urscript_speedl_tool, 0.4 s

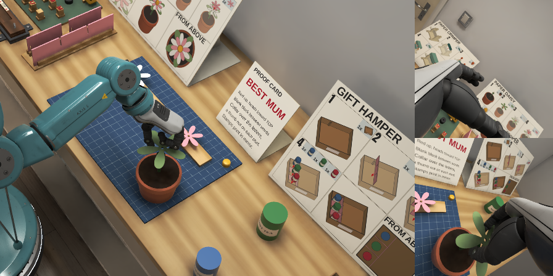R 34 1068 779, -4 100 -6, 99 3 -16, 17, tips 15 24 124, 16 69 126, 6 43 73. L -391 906 1264, 99 6 -14, -14 -3 -99, 96, tips 15 12 123, 21 -106 124, 4 -106 125. Base. Camera 1236, 10 79 60, 99 -12 0

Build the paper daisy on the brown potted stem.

speedl(in_tool([0.001, -0.002, 0.004, 0.14, 0.12, -0.02]), a=5) # right
rq_move(214) # right
set_thumb([0.001, 0.003, 0.000]) # right
set_index([0.000, -0.003, 0.000]) # right
set_middle([0.000, 0.000, 0.000]) # right
speedl(in_tool([0.000, 0.000, 0.000, 0.00, 0.00, 0.00]), a=5) # left
rq_move(0) # left
set_thumb([0.000, 0.000, 0.000]) # left
set_index([0.000, 0.000, 0.000]) # left
set_middle([0.000, 0.000, 0.000]) # left
set_base([0.000, 0.000, 0.000])
